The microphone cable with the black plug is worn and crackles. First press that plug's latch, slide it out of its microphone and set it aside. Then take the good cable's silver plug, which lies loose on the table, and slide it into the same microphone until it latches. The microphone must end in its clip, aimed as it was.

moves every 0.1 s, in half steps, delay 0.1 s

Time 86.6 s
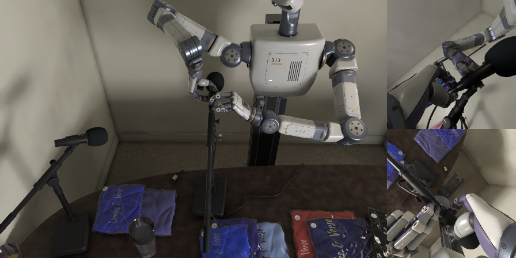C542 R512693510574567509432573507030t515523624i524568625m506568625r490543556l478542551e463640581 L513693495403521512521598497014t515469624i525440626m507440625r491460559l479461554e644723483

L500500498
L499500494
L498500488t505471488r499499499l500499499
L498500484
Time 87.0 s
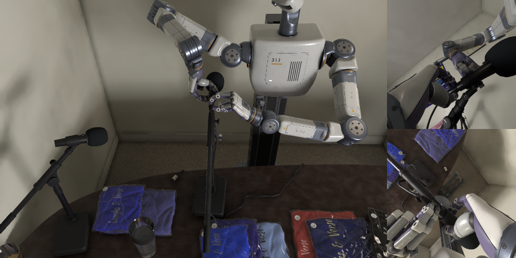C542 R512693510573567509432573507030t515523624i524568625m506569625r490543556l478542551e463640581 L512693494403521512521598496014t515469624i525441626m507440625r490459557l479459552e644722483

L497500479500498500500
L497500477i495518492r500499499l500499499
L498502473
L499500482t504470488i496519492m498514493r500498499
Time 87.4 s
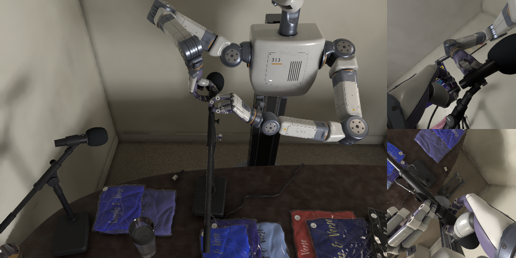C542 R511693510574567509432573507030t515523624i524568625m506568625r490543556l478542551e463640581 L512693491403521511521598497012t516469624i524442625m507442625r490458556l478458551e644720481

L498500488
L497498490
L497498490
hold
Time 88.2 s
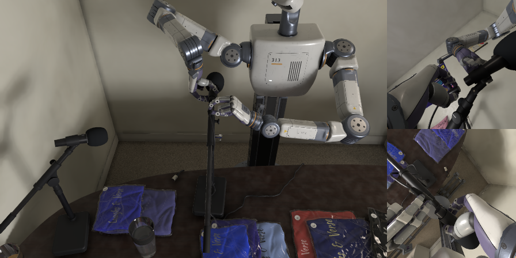C542 R512693510573567509432573507030t515523624i524568625m506569625r490543556l478542551e463640581 L512693488403521511521598497012t515469624i525443625m505443625r490457556l478458551e643718480

hold
Rt501514497i499493499m500493498 L541488498t505470488m500512494
Rt500501500i500499500m500499500 L582476494t505473490i496515494m500510496
Rt500498500i500502500m500502500 L609472485500500498500t505475491i496514494m500509496
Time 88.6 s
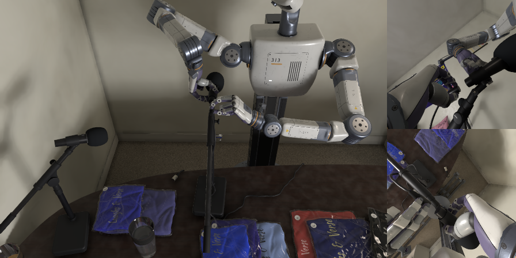C542 R511693510574567509432573507031t515522625i523568626m506569625r490543556l478542551e463640581 L519691488403521511521598497012t515470624i525443625m506443625r490457556l478458551e651717480

R498496500t500497500i500505500m500504500 L607482483499500496500t504476492i496514495
R468472495t500493500i500509500m500508500r500499502l500499501 L593512473498500486500t503477493i497514495m500507497
R437448491500496500500t500494500m500507500r500498504l500499504 L578544467497500477500t502478493i498513495m500506497
R419456488496486499500t500497500i500504500m500504500r500497505l500499503 L557570458496502469500
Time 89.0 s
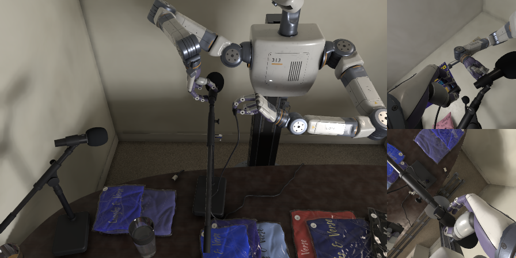C542 R506688509574567510432573507045t515516625i524576626m506577626r490542558l478541552e463640582 L538693483405529510529596496012t516470625i524443626m507443625r490457556l478458551e671707479

R421488489492474501500r500499506l501499505 L541584455497502467500t502479493
R429520488488466502500t500501500r500500504 L533592452497500465500
R439536489486464502500r500501503l500500503 L531594454497500465500i497512495
R449544491486462502500r500500502l500500502 L533592454495500465500m499506497e501426490
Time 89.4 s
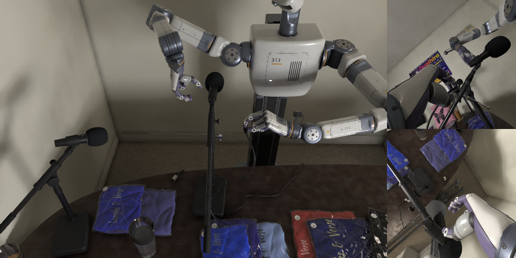C542 R492689507571568519433573488046t515516625i524577626m506578625r490541564l478540557e459648582 L546711474414549510549587494013t515470625i524443626m507442625r490457556l478458551e677693478

R452544493486462502500 L533590456495500465500e495432491
R452544493486462502500r500499501 L532590458495500465500
R451542491486464502500r500499501l501500501 L530592458497500463500
R451544491486464502500 L530594458497500463500
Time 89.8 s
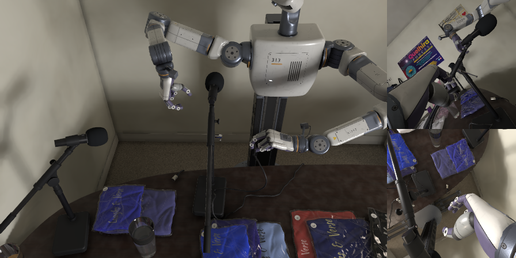C542 R482698506564571530438570464046t515516625i524577626m506578625r490540565l479540559e457655583 L553729466427568508568573492013t515470625i524443626m506442625r490457556l478458551e675682476

R451544491486464502500 L526594459497500463500
R452546493486462502500 L521598469495500463500
R452544493486462502500 L513602480495500463500
R454544493484462502500 L506606489495500463500
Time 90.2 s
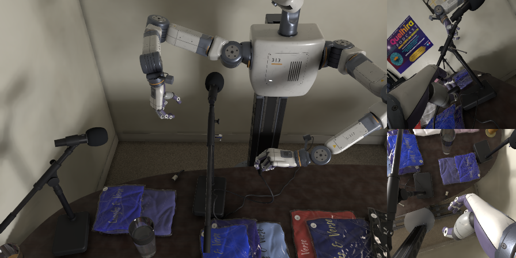C542 R472707505555575538450565443046t515516625i524577626m506578625r490540566l479540559e456658584 L558749459446584507584554490013t515470625i524443626m506442625r490457556l478458551e667677474

R458546494484464502500t500505500i500495500m500495500 L499608494495500463500
R469550493484462502500t501506499i500497499m500497499 L494608499495500463500e433516490
R481556493486462502500t500504500i500496500m500496500 L494608501495500465500e432528492
R493560491486462502500t500505499i500497499m500497499e496508497 L494602501495500467500e434530497
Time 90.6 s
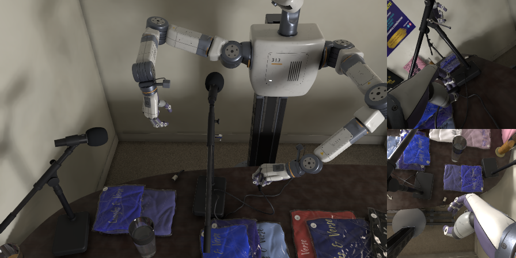C542 R465717503544579542466558426037t515521624i524573625m506574625r490540566l479540559e455661584 L558771458468595504594532489013t515470625i524443626m506442625r490457556l478458551e653680472

R501564490486464502500t500499500i500501500m500501500e496512497 L496594501494500469500m500505498e431526500
R505566493484464502500t500505500i500498500m500498500r500500499e498508500 L494576501496500473500e441524502
R507566493484464502500t500498501i500500501m500500501r500501500e495518493 L496558501497498479500
R507564493486462502500e495512495 L498532502
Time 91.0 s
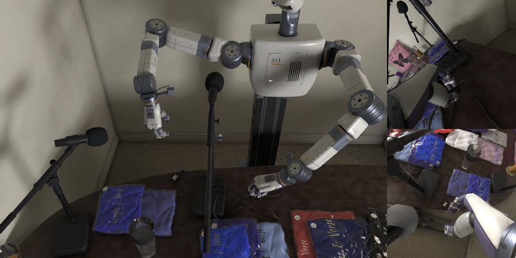C542 R465730502532584544486550415033t515524624i524572625m506572625r490540565l479540559e454663583 L558787458486599502598514488013t515470625i524442626m507442625r490457556l478458551e642685472

R509566491486462502500t500497500r500500501e494514489
R509568493486464502500l500499500
R507566493486464502500 L500500500
R507566493484462500500
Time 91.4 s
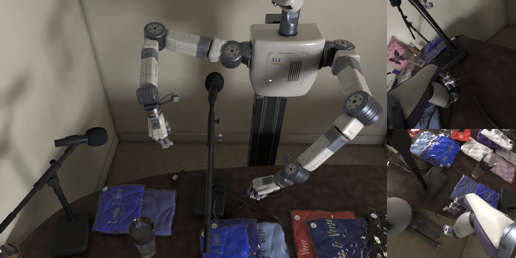C542 R466743500520588542508541409036t515521624i524572626m506573626r490540566l479539559e453666580 L558789458488599501599513489013t515470625i524442626m507442625r490457556l478458551e640685472

R505568493484462500500
R505568493484464502500
R507566493486464502500
R507566495486462502500
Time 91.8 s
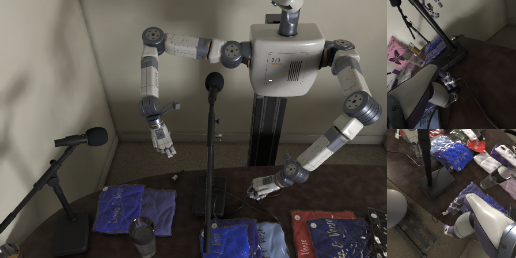C542 R467756499510593536530532410036t515521624i524572626m506573626r490540566l479539559e452670576 L558789459488599501599513489013t515470625i524442626m507442625r490457556l478458551e640685472

R507568495486462500500
R507568495484462502500
R507566495484464502500
R507566495486462502500
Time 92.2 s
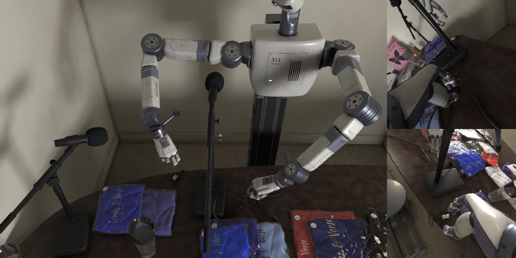C542 R468770497501596528552524418036t515521624i524572626m506573626r490540566l479539559e451675571 L558789459488599501599513489013t515470625i524442626m507442625r490457556l478458551e640685472

R505568495486462502500
R505568495486462502500
R505564495486464500500
R505542497490476501500
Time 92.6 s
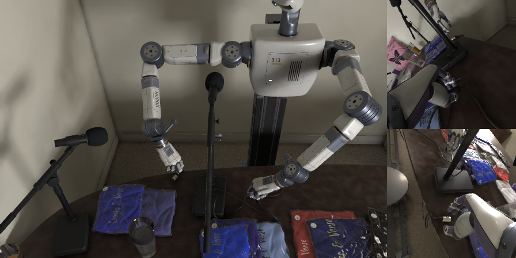C542 R469783496494598519571517432036t515521624i524572626m506573626r490540566l479539559e450682566 L558789459488599501599513489013t515470625i524442626m507442625r490457556l478458551e640685472

hold
hold
hold
Lm499505499
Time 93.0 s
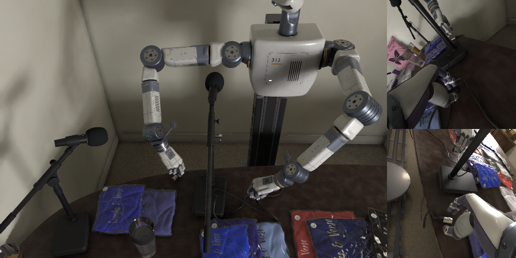C542 R469785496493598516574516435036t515521624i524572626m506573626r490540566l479539559e450683565 L558789459487599501599513489013t515470625i524442626m507442625r490457556l478458551e640685472

R500502500496496499500 L500502500
R500506500490490501500 L500508500t503481494m500504499
R500512502484486502500 L500510500
R500512502479484503500 L500512500t503482494e504518501
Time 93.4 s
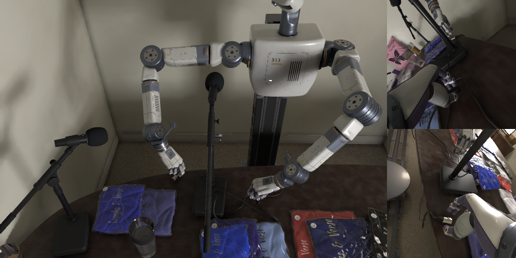C542 R469786495492599510578512438036t515521624i524572626m506573626r490540566l479539559e450683565 L558790458487599501599513489013t515470625i524442626m507442626r490457556l478458551e640687472

R499512504479484503500 L500512500e506518501
R499514504479482503500 L502512500e504516501
R500514502481482503500 L500510500e502516500
R500514502479482503500 L500512500e504518501
